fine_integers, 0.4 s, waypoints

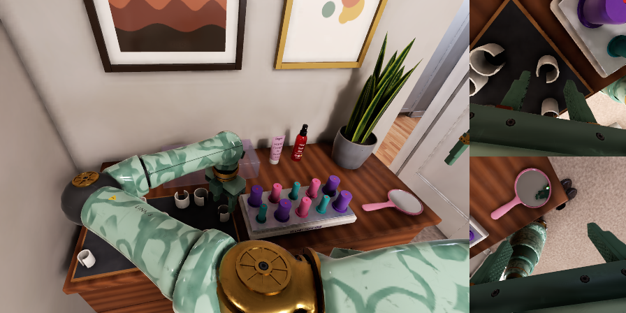R 495 -355 250, 0 0 -100, 0 -100 0, 110. L 384 320 86, 0 0 -100, -60 -80 0, 50. Base. Camera -56 275 638, 77 4 -64, 10 -99 6
49508,-35518,24992,-31409,-2,17,11000,38413,32041,8570,-29818,9850,26,5011,0,0,0

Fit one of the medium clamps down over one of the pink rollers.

49495,-35526,24996,-31413,-1,7,11000,38363,31936,4370,-29888,9845,-13,5011,13,11,0
